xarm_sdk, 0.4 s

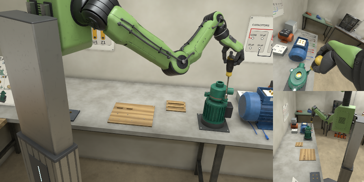R 597 -488 380, 20 5 -98, 24 -97 0, 27, tips 15 23 124, 24 65 125, 6 65 126, -10 41 58. Base. Camera -530 -760 767, 72 52 -46, 60 -80 2
arm.set_servo_cartesian([596.7, -488.2, 380.4, 179.9, -11.9, 13.7])
arm.set_gripper_position(240)
arm.move_thumb(15.4, 23.0, 124.4)
arm.move_index(24.0, 64.8, 125.2)
arm.move_middle(6.5, 65.5, 125.6)
arm.move_ring(-10.0, 40.8, 58.1)
base.move(0.0, 0.0, 0.0)

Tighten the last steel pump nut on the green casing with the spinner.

arm.set_servo_cartesian([603.8, -495.3, 382.8, 179.9, -11.9, 14.2])
arm.set_gripper_position(102)
arm.move_thumb(16.4, 38.0, 120.4)
arm.move_index(23.0, 58.3, 124.0)
arm.move_middle(5.5, 57.5, 122.5)
arm.move_ring(-10.0, 41.5, 56.6)
